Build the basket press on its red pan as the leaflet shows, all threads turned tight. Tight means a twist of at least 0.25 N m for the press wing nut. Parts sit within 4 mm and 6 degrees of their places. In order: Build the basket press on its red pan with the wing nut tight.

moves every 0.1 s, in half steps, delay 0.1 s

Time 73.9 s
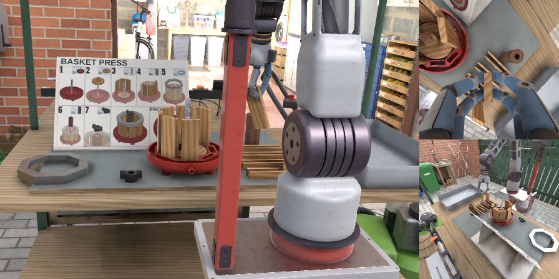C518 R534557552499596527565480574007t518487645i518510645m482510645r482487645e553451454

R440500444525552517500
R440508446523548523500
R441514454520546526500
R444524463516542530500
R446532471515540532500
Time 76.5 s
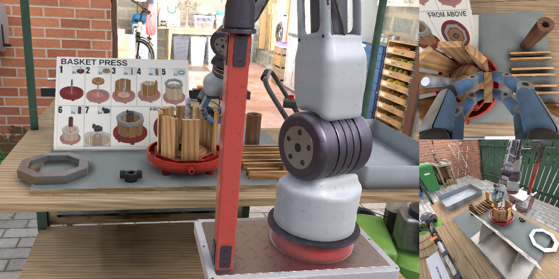C518 R510573540492588546598500517007t518487645i518510645m482510645r482487645e549451451

R497506510492500499500
R499506508492500499500
R499508506
R498510502
R500508502
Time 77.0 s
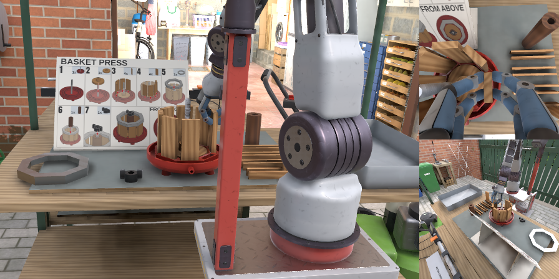C518 R510575541492591542599500517007t518487645i518510645m482510645r482487645e547451455

hold
R500502500
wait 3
R500502500500502500500t500519490i500472484m500471484r500529484
Rt500503498i500494498m500494498r500506498
Rt500499500i500500501m500500501r500500501
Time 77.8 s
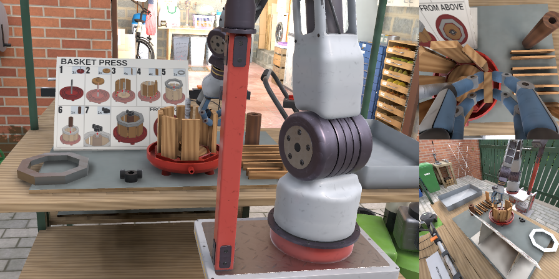C518 R510575542493591542599500516007t518487645i518510645m482511645r482487645e547451455

Ri500501500m500501500r500499500
R500498500
R500490500500498500500t500500499i500500499m500500499r500500499
R500474500500496498500t500497499i500503499m500503499r500497499
R500458500501490496500t500490501i500511500m500511500r500492500
